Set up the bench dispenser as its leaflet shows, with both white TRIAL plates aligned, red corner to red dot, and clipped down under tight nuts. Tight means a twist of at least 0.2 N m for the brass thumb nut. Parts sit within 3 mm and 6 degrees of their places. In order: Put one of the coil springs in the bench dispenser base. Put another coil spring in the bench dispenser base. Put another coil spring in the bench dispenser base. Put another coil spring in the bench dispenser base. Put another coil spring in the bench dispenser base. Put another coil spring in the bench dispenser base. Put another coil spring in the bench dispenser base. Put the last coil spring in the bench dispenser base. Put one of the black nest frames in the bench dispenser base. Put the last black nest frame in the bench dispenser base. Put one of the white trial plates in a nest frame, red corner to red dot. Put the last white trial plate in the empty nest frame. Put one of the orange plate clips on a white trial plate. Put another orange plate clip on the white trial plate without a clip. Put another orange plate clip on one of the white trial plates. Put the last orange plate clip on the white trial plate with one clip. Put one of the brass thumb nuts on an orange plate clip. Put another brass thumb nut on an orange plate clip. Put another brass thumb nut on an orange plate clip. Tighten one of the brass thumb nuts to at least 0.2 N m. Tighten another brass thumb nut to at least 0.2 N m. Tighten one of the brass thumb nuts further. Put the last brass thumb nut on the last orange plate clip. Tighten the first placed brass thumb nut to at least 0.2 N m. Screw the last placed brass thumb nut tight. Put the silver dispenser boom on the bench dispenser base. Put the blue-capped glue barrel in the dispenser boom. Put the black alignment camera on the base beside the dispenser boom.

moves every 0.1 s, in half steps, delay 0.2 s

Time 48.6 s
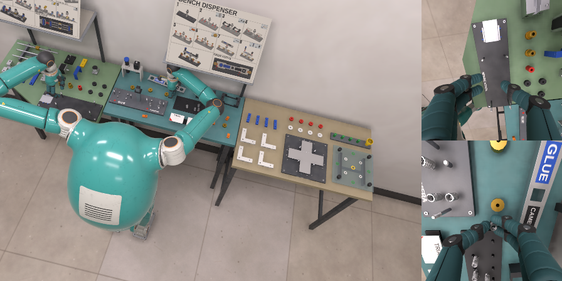C560 R505908538500600501513499599002t500489645i512506646m488510647e559856487 L366880508500600500537500593030t500524646i512477646m488477646e321823449

R420484467500428500500
R437488468500440500500
R456492477500458500500
R472496486500472500500
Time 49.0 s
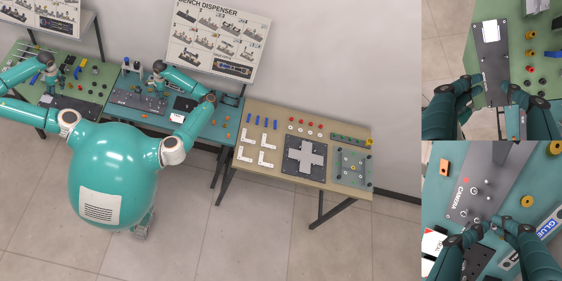C560 R488903532500600501461499592002t500489645i512506646m488510647e551854492 L366880508500600500537500593030t500524646i512477646m488477646e321823449

R484498491499484501500
R491498495499492501500
hold
R499500499500498500500
